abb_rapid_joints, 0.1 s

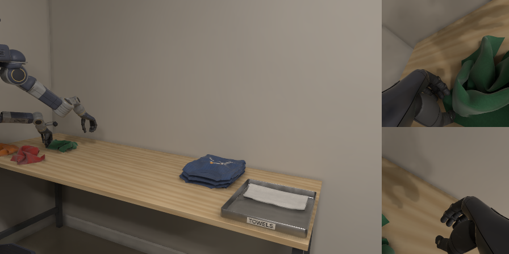R joints 16 55 -65 53 20 -61 52, 675 -141 128, 0 0 -100, 98 -22 0, 27, tips 15 26 124, 21 68 126, 4 68 126, -13 68 121, -28 70 109. L joints -9 21 -21 64 -27 -64 65, 548 100 15, 2 0 -100, -89 -46 -2, 30, tips 14 -24 124, 21 -69 126, 4 -69 125, -13 -70 122, -28 -72 109. Torso joints 721. Base. Camera -1019 -1679 607, 90 40 -19, 42 -91 5
T_ROB_R: MoveAbsJ [16.1,55.1,-64.9,53.1,19.6,-60.6,51.6], vmax, fine, tool0;
T_ROB_R: g_MoveTo 26.8;
T_ROB_R: Set_thumb [15.1,26.3,124.1];
T_ROB_R: Set_index [20.8,68.1,125.7];
T_ROB_R: Set_middle [4.0,68.1,125.6];
T_ROB_R: Set_ring [-12.6,68.2,121.5];
T_ROB_R: Set_little [-27.7,70.3,109.0];
T_ROB_L: MoveAbsJ [-8.8,21.0,-21.1,63.9,-26.7,-63.8,65.3], vmax, fine, tool0;
T_ROB_L: g_MoveTo 30.3;
T_ROB_L: Set_thumb [14.0,-23.7,124.4];
T_ROB_L: Set_index [21.1,-68.9,125.6];
T_ROB_L: Set_middle [4.2,-69.2,124.9];
T_ROB_L: Set_ring [-12.7,-70.3,121.6];
T_ROB_L: Set_little [-27.5,-72.0,109.4];
Set_torso [720.7];
Set_base [0.0,0.0,0.0];

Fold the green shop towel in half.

T_ROB_R: MoveAbsJ [16.0,55.2,-64.8,52.9,19.6,-60.6,51.5], vmax, fine, tool0;
T_ROB_R: g_MoveTo 27.1;
T_ROB_R: Set_thumb [14.4,26.1,124.3];
T_ROB_R: Set_index [20.8,68.3,125.4];
T_ROB_R: Set_middle [4.4,68.1,125.5];
T_ROB_R: Set_ring [-12.6,68.1,121.5];
T_ROB_R: Set_little [-27.6,70.8,109.0];
T_ROB_L: MoveAbsJ [-8.8,20.9,-21.1,63.3,-27.0,-63.4,65.6], vmax, fine, tool0;
T_ROB_L: g_MoveTo 25.1;
T_ROB_L: Set_thumb [15.0,-28.7,124.4];
T_ROB_L: Set_index [21.1,-63.9,125.6];
T_ROB_L: Set_middle [4.2,-66.2,124.9];
T_ROB_L: Set_ring [-12.7,-66.3,121.6];
T_ROB_L: Set_little [-27.5,-68.0,109.4];
